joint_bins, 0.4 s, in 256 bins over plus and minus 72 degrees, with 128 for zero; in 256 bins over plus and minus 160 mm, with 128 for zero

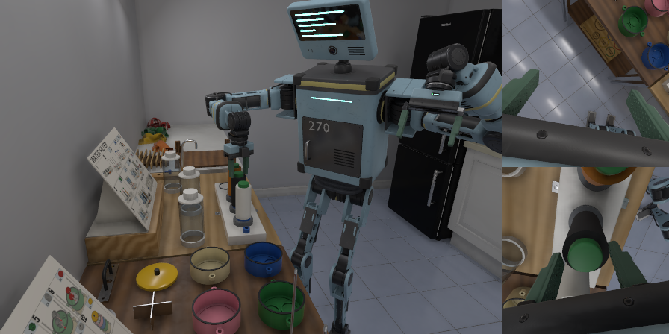R joints 92 53 -88 118 -98 88 -10, 398 -234 205, 0 -1 -100, -97 26 0, 57. L joints 79 71 -27 122 -93 110 -138, 396 392 455, 44 -1 -90, 0 -100 1, 110. Torso joints 501. Base. Camera 1313 535 654, -75 -58 -33, -62 79 1

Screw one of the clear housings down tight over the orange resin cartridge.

132 128 132 128 134 133 126 131 128 128 128 128 128 128 128 255 128 128 128 128
